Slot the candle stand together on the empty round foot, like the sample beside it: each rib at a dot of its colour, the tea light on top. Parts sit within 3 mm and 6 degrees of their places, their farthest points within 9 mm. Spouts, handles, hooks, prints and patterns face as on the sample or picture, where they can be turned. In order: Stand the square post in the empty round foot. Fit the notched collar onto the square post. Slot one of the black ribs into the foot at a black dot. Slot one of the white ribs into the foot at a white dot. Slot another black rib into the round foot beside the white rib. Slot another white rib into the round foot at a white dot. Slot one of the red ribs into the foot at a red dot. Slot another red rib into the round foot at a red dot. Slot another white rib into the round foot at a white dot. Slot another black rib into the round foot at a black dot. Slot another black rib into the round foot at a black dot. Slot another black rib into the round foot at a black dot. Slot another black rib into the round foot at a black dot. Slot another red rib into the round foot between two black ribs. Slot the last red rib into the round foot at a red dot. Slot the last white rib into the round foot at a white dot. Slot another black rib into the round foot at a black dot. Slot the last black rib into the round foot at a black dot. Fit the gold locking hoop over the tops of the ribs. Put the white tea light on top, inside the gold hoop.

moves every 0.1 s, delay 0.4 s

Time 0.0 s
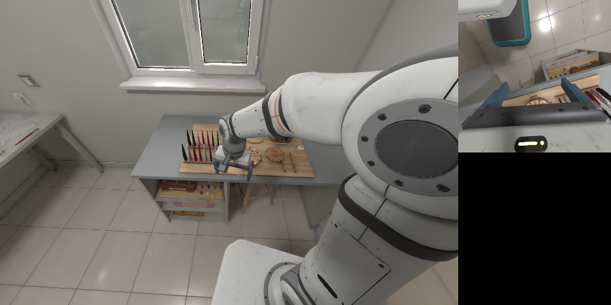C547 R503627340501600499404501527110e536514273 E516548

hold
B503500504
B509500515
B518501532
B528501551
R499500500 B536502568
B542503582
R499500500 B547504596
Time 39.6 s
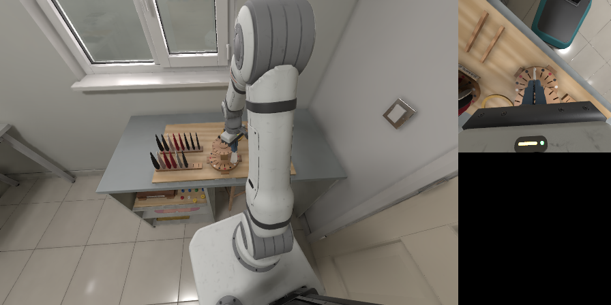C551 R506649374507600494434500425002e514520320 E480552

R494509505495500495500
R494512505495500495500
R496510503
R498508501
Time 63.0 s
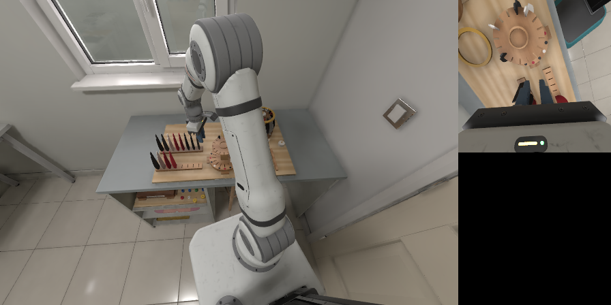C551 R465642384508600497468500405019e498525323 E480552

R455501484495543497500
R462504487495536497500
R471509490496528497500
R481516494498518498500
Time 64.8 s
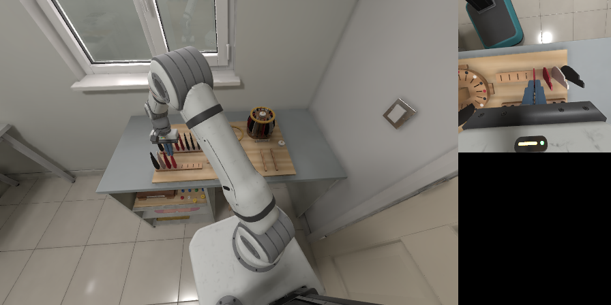C551 R430654372501598480400500493002e476538329 E480552

R512466509502483504500
R523469516502470505500
R530476522503459507500
R533482524504453507500
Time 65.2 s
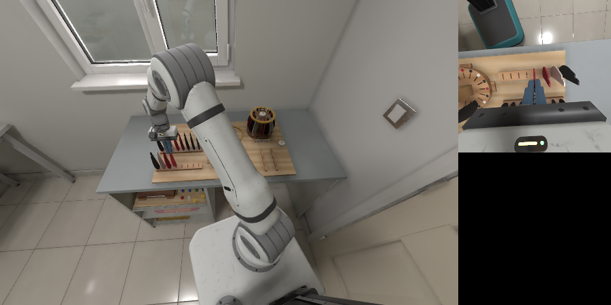C551 R430648372502598480400500491002e478537328 E480552

R534483524504452507500
R534483524504451506500
R534484525504451505500
R534484525505451504500
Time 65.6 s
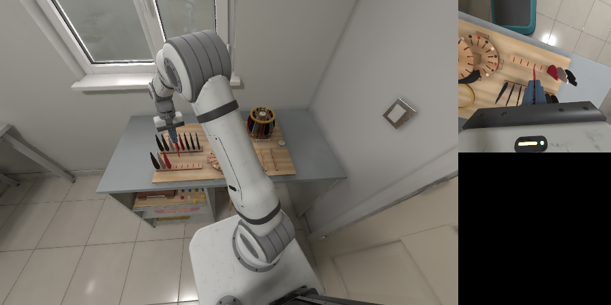C551 R439636379501599484416492447002e486531325 E480552

R534483525505452504500
R534483524505452503500
R534484524504451503500
R533486524504451502500
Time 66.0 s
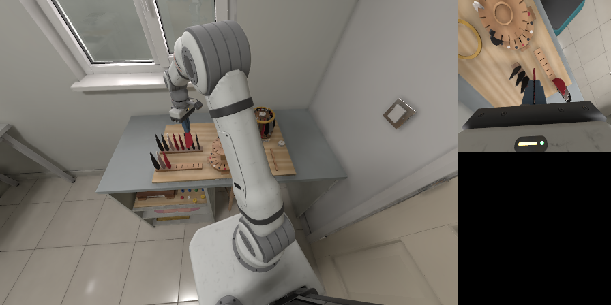C551 R453630389501599490471491405002e494528325 E480552

R533488524504451501500
R533490523504451500500
R532493522503451500500
R531497521502451499500
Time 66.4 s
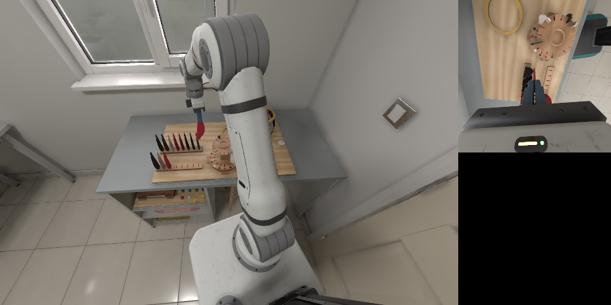C551 R467623399500600496539496408002e501525325 E480552

R530504519501453499500
R526521511501460499500
R520539501501470499500
R511549491501483500500
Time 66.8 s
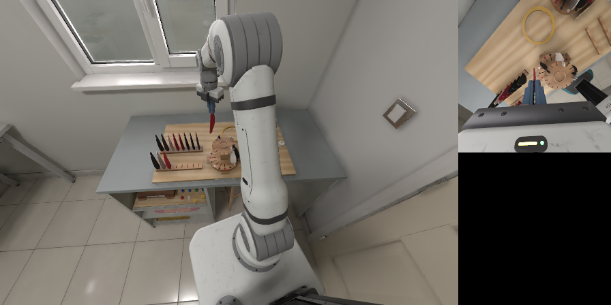C551 R481619409500600500589500455002e506525327 E480552

R505550485
R502542485
R501532489
R500518494
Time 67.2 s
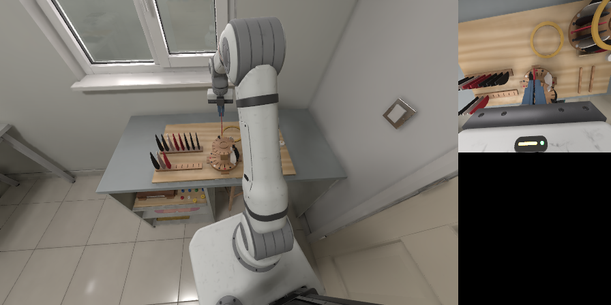C551 R491630412500600501600500505002e509528332 E480552

hold
hold
hold
hold
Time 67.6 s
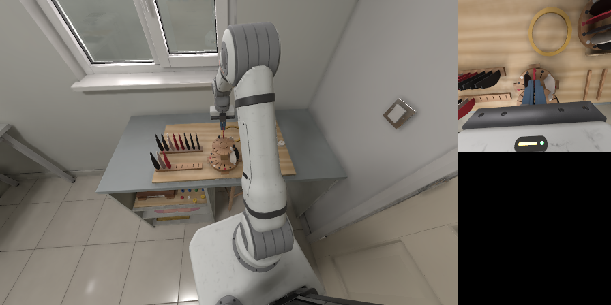C551 R492646407500600501600500507002e509530335 E480552

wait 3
R501502496
R501504493
R500507494
R500509497
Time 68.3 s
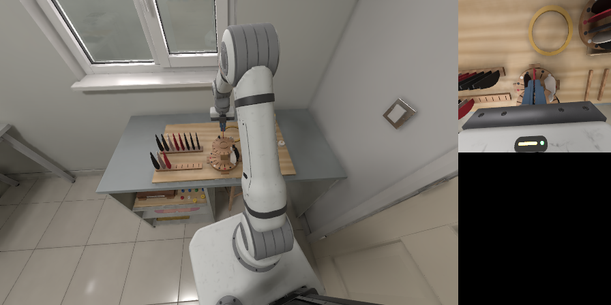C551 R491647407500600501600500507002e508530336 E480552

R500507500
hold
hold
hold
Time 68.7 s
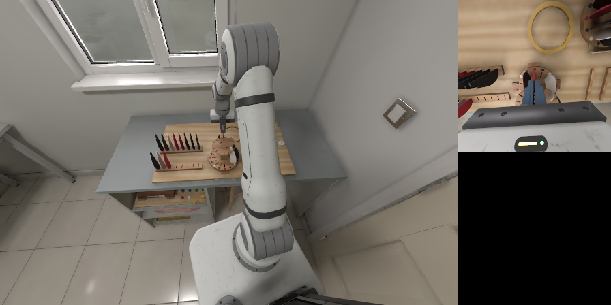C551 R492649405500600501600500507002e508530336 E480552

hold
R500501499
R499501499502500499500
R499500497503500500500
R500500497503500500500
R500500497503500500500
